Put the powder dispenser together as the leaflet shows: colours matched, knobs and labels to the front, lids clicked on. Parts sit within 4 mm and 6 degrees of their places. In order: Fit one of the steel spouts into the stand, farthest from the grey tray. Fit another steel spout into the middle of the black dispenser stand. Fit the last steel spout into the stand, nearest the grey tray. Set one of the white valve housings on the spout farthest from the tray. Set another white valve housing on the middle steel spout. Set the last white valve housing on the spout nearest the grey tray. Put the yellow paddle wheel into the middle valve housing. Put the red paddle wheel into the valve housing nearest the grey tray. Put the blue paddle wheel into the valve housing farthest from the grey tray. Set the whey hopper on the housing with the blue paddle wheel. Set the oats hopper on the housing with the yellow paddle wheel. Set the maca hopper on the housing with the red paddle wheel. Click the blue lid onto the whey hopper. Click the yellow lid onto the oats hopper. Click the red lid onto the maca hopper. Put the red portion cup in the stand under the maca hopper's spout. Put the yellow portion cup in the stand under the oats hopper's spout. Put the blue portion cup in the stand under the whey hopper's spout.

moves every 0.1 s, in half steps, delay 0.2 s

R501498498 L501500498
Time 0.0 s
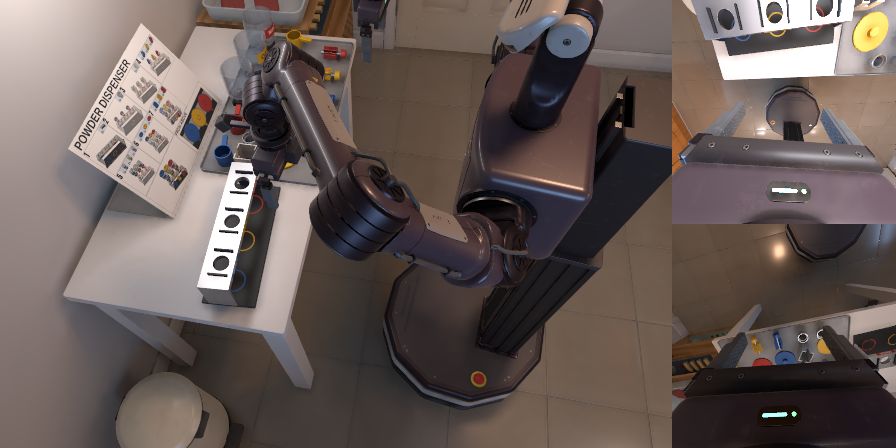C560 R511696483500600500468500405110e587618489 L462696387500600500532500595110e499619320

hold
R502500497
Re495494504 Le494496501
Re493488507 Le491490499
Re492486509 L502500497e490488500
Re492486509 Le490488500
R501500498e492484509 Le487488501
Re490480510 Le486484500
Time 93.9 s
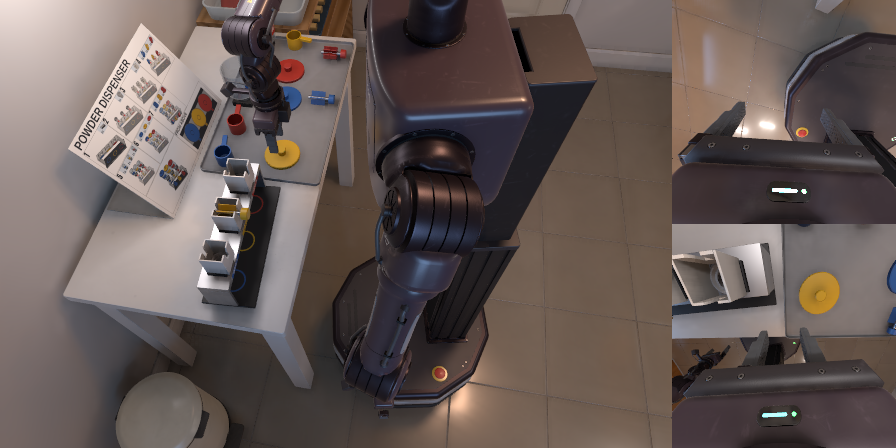C560 R452727441499600497515503599045e484626502 L509839311500600500499500600110e504695296

R536520595
R536520595
R535520597503502499500
R535520597
R534520596
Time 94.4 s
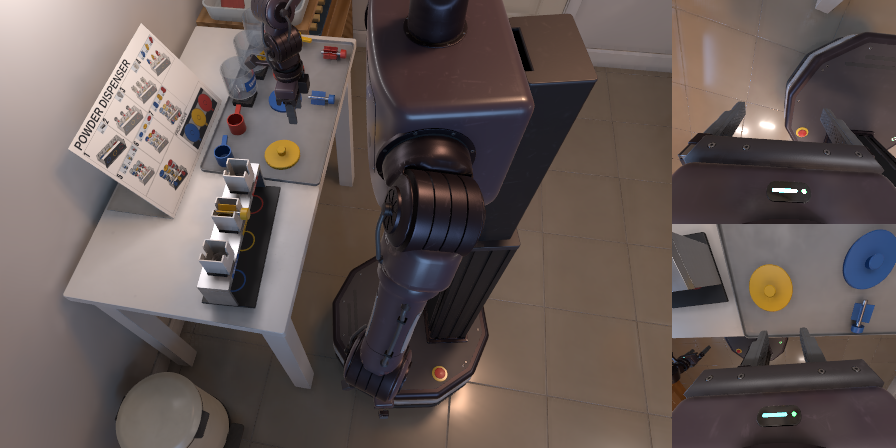C560 R462732469500600497516503599045e514630511 L509839311500600500499500600110e504695296

R536520595
R536518595502502501500
R534518596
R534518596
R535518594e527502492
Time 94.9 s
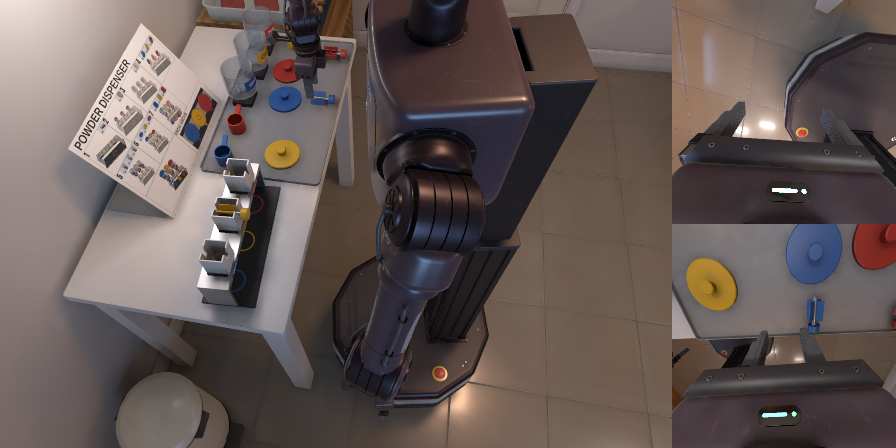C560 R471738496499600498517502598045e534630510 L509839311500600500499500600110e504695296

R535518594503502499500e521502495
R534520596e509502497
R536520595
R535518594
R536518593503502499500
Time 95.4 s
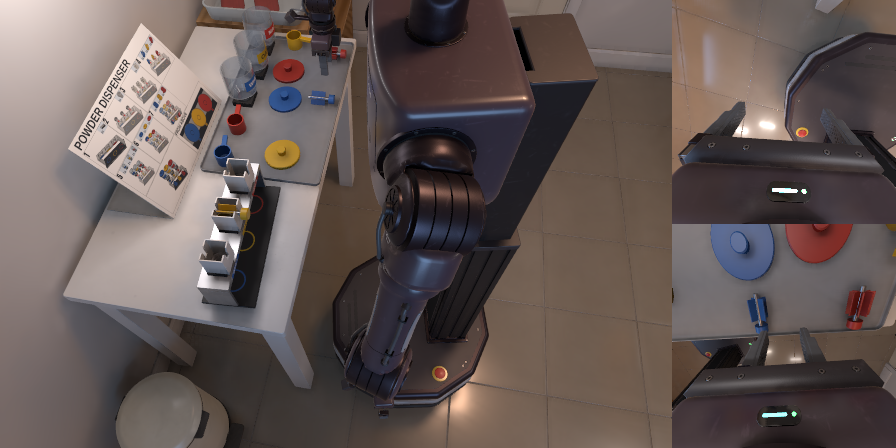C560 R481744524500600499518501598045e538630509 L509839311500600500499500600110e504695296

R534516591
R529514581
R525512566e463492508
R519508547e465490505
R511504530
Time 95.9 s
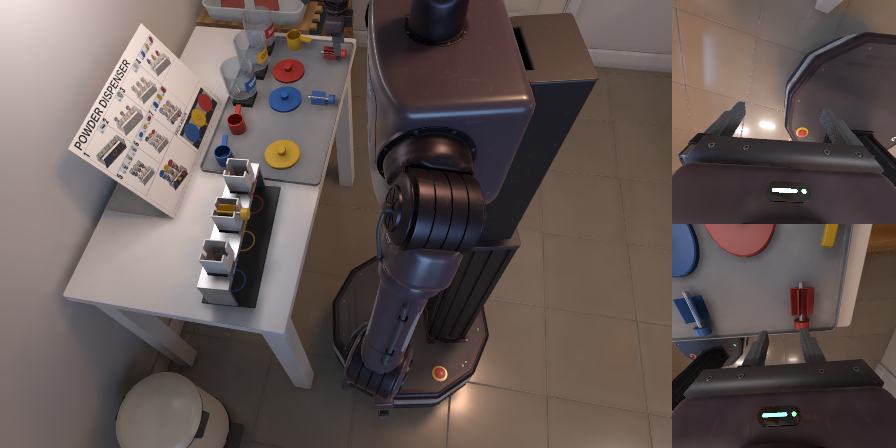C560 R489749547500600499519501598045e530629510 L509839311500600500499500600110e504695296

R506500516
hold
hold
hold
R502504497502502501500
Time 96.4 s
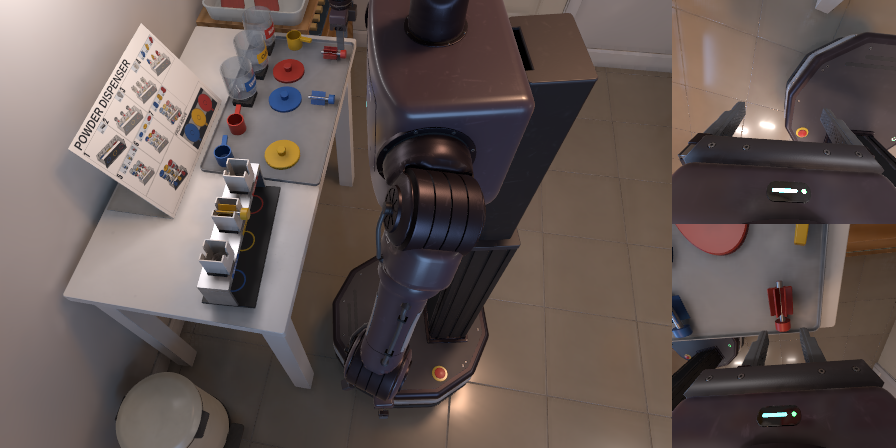C560 R491750552500600500519500598045e527628511 L509839311500600500499500600110e504695296

R502512497
R502522497
R502530497500502500500
R502536497
R501534498
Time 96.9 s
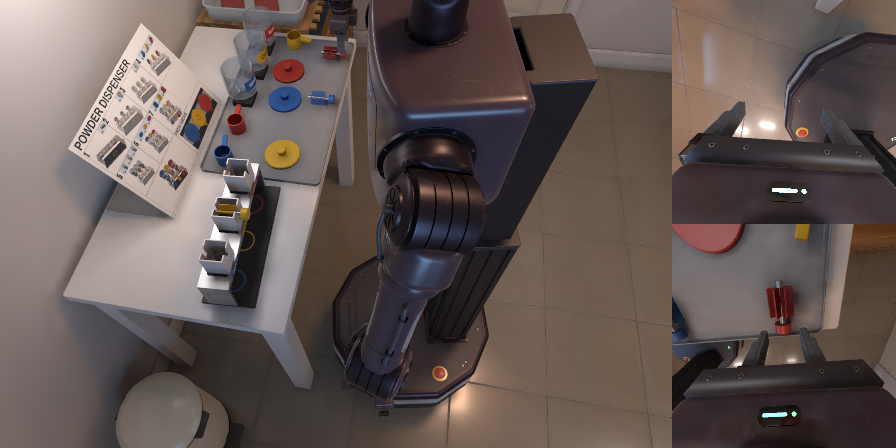C560 R491755552500600500520500598045e523630511 L509839311500600500499500600110e504695296

R502524497
R501514498
hold
hold
hold
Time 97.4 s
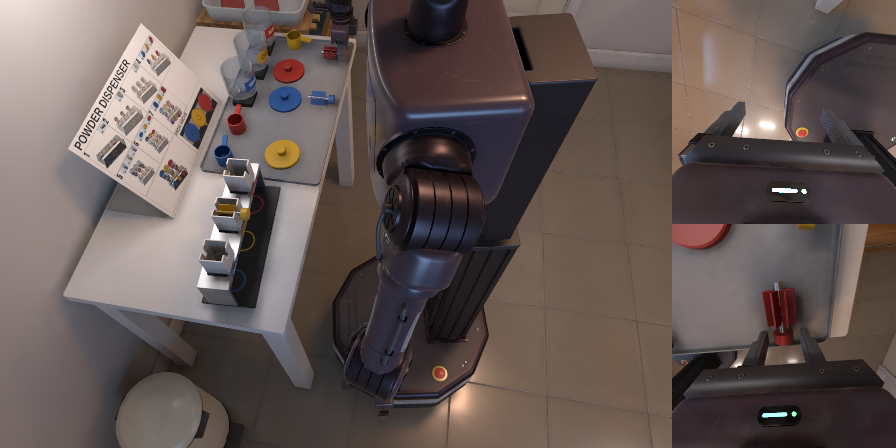C560 R491762551500600500521500598045e517632511 L509839311500600500499500600110e504695296

R502498497500500500460
R502498497500500500460
R501498498502500501460
R501498498502500501460
hold
hold
